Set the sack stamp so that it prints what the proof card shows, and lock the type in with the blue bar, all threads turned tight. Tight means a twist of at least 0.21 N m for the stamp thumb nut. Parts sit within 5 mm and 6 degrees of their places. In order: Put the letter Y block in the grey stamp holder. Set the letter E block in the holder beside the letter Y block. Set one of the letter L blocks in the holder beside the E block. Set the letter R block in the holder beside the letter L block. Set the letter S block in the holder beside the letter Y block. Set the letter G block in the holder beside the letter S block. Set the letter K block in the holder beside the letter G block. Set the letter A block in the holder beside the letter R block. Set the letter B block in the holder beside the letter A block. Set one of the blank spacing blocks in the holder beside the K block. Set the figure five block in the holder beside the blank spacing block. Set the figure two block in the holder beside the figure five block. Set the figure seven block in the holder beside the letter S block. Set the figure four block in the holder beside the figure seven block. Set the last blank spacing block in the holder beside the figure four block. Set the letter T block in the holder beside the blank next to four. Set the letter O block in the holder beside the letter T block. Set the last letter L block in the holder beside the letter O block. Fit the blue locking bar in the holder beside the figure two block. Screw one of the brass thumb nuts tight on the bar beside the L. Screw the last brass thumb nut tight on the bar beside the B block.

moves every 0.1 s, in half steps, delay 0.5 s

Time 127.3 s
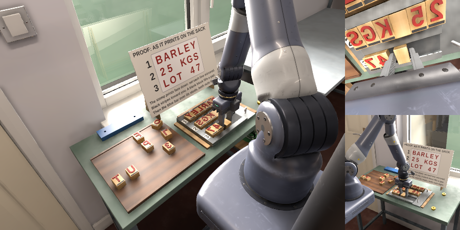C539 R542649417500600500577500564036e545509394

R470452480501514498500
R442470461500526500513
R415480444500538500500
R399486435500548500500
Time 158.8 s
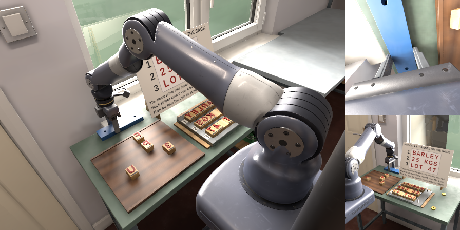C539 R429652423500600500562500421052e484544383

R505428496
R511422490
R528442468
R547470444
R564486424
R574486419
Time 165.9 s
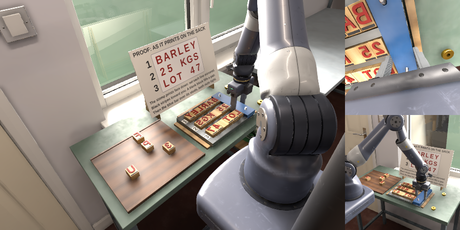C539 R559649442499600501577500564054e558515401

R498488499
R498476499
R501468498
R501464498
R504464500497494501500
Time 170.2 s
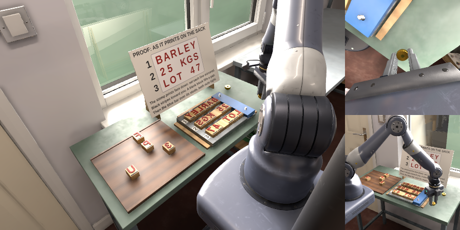C539 R585640450500600501477500597027e571515398

R460514462500454500500
R481508484499478502500
R494502494
hold
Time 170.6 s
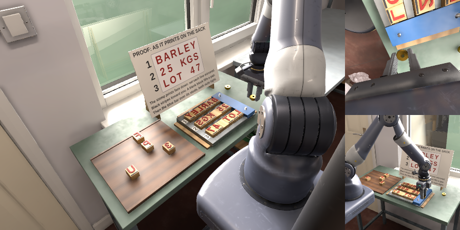C539 R571637438501600500431500572027e565508393

hold
R507502509
R510504518
R510506515
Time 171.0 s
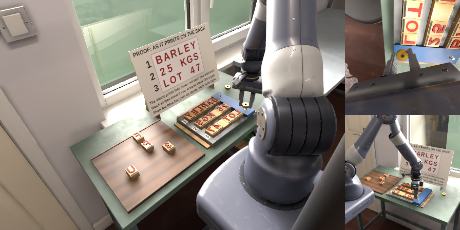C539 R564640431500600500412500548027e560506392

R505508508501500498500
R501508503
R500508500
R502504501
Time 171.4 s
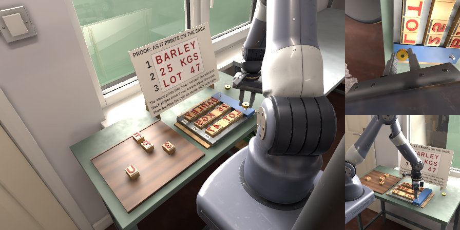C539 R564640432500600500413500549027e560506392

R503504502
hold
R502502501
R500500500
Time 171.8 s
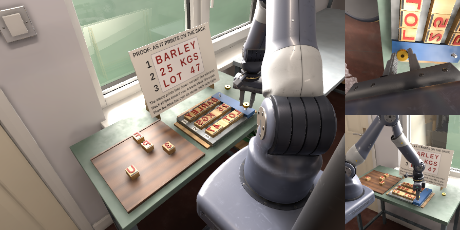C539 R565642434501600500413500549027e561508394

R498500499
hold
hold
R501500498
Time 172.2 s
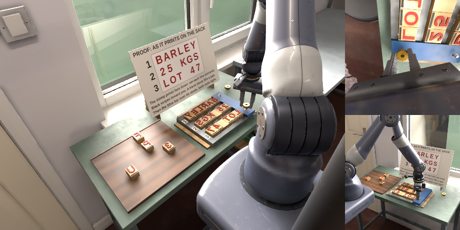C539 R566643434501600500413500549027e561509395

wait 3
R499502497
R498504499
R500504500
R500500500500508500500
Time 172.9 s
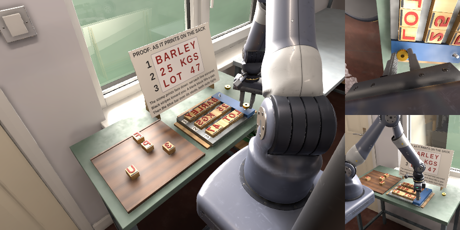C539 R566643434501600500413500549027e561509395

R500500500500546500500
R500500500500588500500
R500500500500610500500
R501500498502614501500
R501500498502616501500
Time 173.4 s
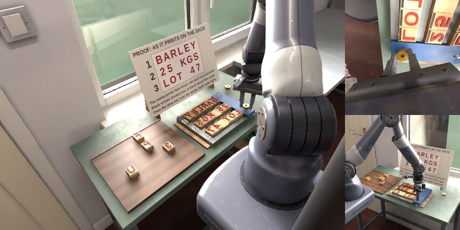C539 R565644434501600500413500549027e561510395

R501500498499614502500
R501500498499612502500
R501500498500614500500
R499500497500614500500
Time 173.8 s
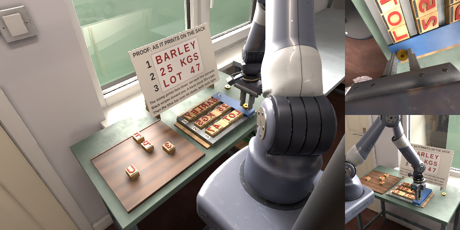C539 R565644434501600500450501587027e561510396

R499500497500614500500
R499500497500616500500
R499500497499614502500
R499500497501612503500
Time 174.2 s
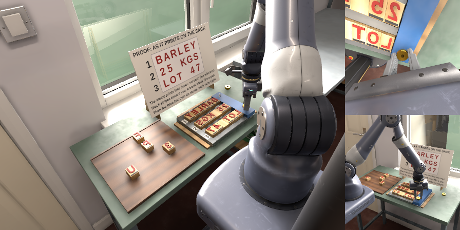C539 R565644434500600500533500594027e561510396

R499500497500614500500
R499500497500614500500
R499500497499616502500
R498500499499614502500
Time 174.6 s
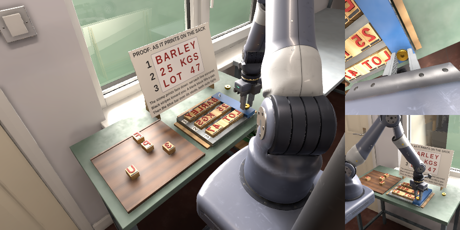C539 R565644434500600499593500537027e561510396

R498500499500614500500
R500500500500614500500
R500500500500616500500
R500498500500614500500
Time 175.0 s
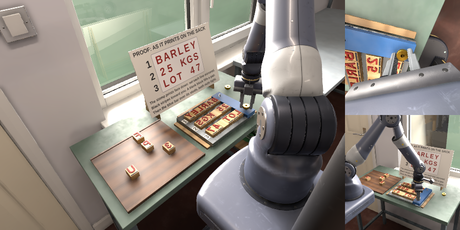C539 R565644434500600500590500456027e561510396

R501498498500612500500
R501498498500614500500
R501498498500614500500
R501498498500614500500
